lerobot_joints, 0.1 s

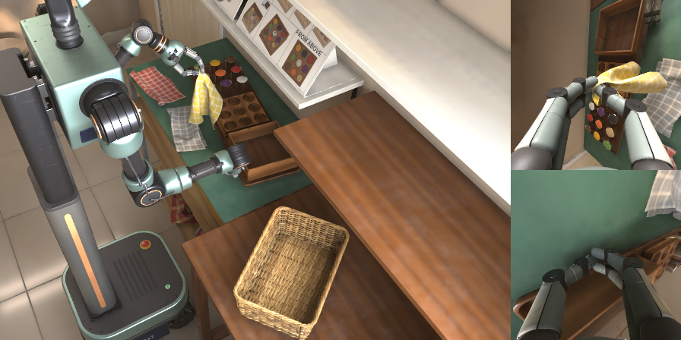R joints 2 -5 86 28 -79 -84, 467 -80 18, 16 54 -83, 11 82 56, 0, tips 0 -6 144, 12 2 146, -12 2 145. L joints -5 2 139 24 -88 1, 473 153 288, 65 -38 -66, -71 0 -70, 0, tips 0 6 146, 12 -5 147, -12 -5 147. Torso joints 800. Base. Camera -135 -1211 1484, 35 55 -76, 86 -50 3
{"right_j1.pos": 2.4, "right_j2.pos": -5.0, "right_j3.pos": 85.8, "right_j4.pos": 28.1, "right_j5.pos": -78.8, "right_j6.pos": -84.3, "right_grip.pos": 0, "right_thumb_x.pos": 0.0, "right_thumb_y.pos": -6.4, "right_thumb_z.pos": 144.2, "right_index_x.pos": 11.5, "right_index_y.pos": 1.8, "right_index_z.pos": 145.8, "right_middle_x.pos": -11.5, "right_middle_y.pos": 2.4, "right_middle_z.pos": 144.6, "left_j1.pos": -5.3, "left_j2.pos": 2.4, "left_j3.pos": 138.7, "left_j4.pos": 23.8, "left_j5.pos": -88.0, "left_j6.pos": 1.3, "left_grip.pos": 0, "left_thumb_x.pos": 0.0, "left_thumb_y.pos": 6.2, "left_thumb_z.pos": 146.1, "left_index_x.pos": 11.5, "left_index_y.pos": -4.7, "left_index_z.pos": 147.0, "left_middle_x.pos": -11.5, "left_middle_y.pos": -5.0, "left_middle_z.pos": 147.4, "t1.pos": 800.3, "forward.pos": 0.0, "left.pos": 0.0, "turn_left.pos": 0.0}

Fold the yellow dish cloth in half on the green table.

{"right_j1.pos": 4.3, "right_j2.pos": -4.9, "right_j3.pos": 83.3, "right_j4.pos": 28.6, "right_j5.pos": -78.0, "right_j6.pos": -85.2, "right_grip.pos": 0, "right_thumb_x.pos": 0.0, "right_thumb_y.pos": -6.0, "right_thumb_z.pos": 143.4, "right_index_x.pos": 11.5, "right_index_y.pos": 1.8, "right_index_z.pos": 145.3, "right_middle_x.pos": -11.5, "right_middle_y.pos": 4.1, "right_middle_z.pos": 145.3, "left_j1.pos": -5.1, "left_j2.pos": 2.4, "left_j3.pos": 138.3, "left_j4.pos": 23.8, "left_j5.pos": -87.9, "left_j6.pos": 1.2, "left_grip.pos": 0, "left_thumb_x.pos": 0.0, "left_thumb_y.pos": -10.4, "left_thumb_z.pos": 137.7, "left_index_x.pos": 11.5, "left_index_y.pos": 8.1, "left_index_z.pos": 141.0, "left_middle_x.pos": -11.5, "left_middle_y.pos": 9.1, "left_middle_z.pos": 141.1, "t1.pos": 800.2, "forward.pos": 0.1, "left.pos": 0.0, "turn_left.pos": 0.0}
